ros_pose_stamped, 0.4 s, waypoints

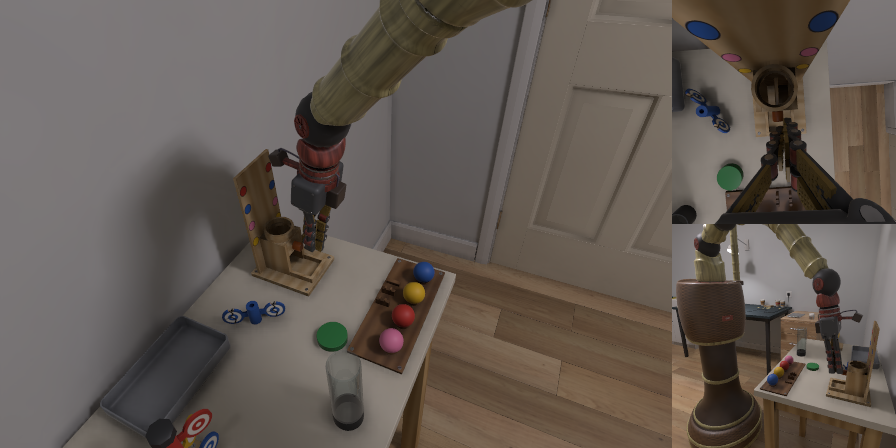R 832 85 86, 18 7 -98, 41 -91 1, 0. Camera 287 390 667, 63 -42 -66, -60 -80 -7
pose: {position: {x: 0.8324, y: 0.0855, z: 0.0855}, orientation: {x: -0.973, y: -0.210, z: -0.098, w: 0.015}}
gripper: {position: 0.0000}

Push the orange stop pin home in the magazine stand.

pose: {position: {x: 0.8334, y: 0.0854, z: 0.0845}, orientation: {x: -0.973, y: -0.211, z: -0.096, w: 0.015}}
gripper: {position: 0.0003}
